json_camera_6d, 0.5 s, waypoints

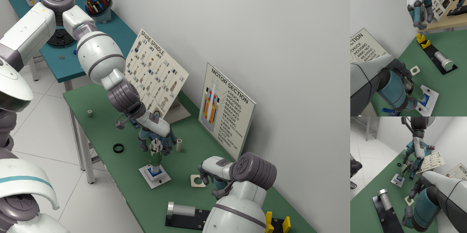R 115 232 1093, -7 70 71, -50 -64 59, 12, tips 24 35 133, 26 81 135, 9 55 93. L -72 118 1257, -8 72 69, -100 -8 -3, 55, tips 22 -20 154, 34 -96 155, 9 -96 155. Base. Camera 1143, 7 -71 -70
{"right": {"position": [0.115, 0.232, 1.093], "rotation": [-0.863, 0.311, -0.397, -0.499, -0.638, 0.586], "gripper": 0.012, "thumb": [0.024, 0.035, 0.133], "index": [0.026, 0.081, 0.135], "middle": [0.009, 0.055, 0.093]}, "left": {"position": [-0.072, 0.118, 1.257], "rotation": [-0.033, 0.688, -0.725, -0.996, -0.082, -0.032], "gripper": 0.055, "thumb": [0.022, -0.020, 0.154], "index": [0.034, -0.096, 0.155], "middle": [0.009, -0.096, 0.155]}, "base": [0.000, 0.000, 0.000]}

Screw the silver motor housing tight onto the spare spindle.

{"right": {"position": [0.115, 0.232, 1.092], "rotation": [-0.864, 0.311, -0.397, -0.499, -0.639, 0.586], "gripper": 0.013, "thumb": [0.024, 0.034, 0.133], "index": [0.026, 0.081, 0.135], "middle": [0.009, 0.055, 0.092]}, "left": {"position": [-0.070, 0.118, 1.257], "rotation": [0.752, 0.498, -0.432, -0.655, 0.488, -0.577], "gripper": 0.056, "thumb": [0.022, -0.019, 0.154], "index": [0.034, -0.096, 0.155], "middle": [0.009, -0.096, 0.155]}, "base": [0.000, 0.000, 0.000]}
